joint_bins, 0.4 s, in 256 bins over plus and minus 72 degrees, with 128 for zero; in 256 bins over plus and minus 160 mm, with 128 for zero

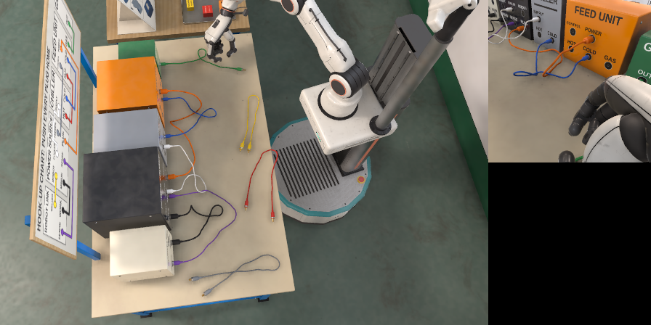R joints 66 54 76 -110 -89 116, 420 -427 72, -10 47 -88, 98 21 0, 12, tips 24 43 154, 25 91 157, 9 62 105, -14 57 94, -30 55 85. Torso joints 584. Base. Camera 763 695 1683, -15 -35 -93, -94 33 3

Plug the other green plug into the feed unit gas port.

121 143 103 123 92 126 23 128 128 128 128 128 128 128 128 128 128 128 128 128 128 128 128 128 128 128
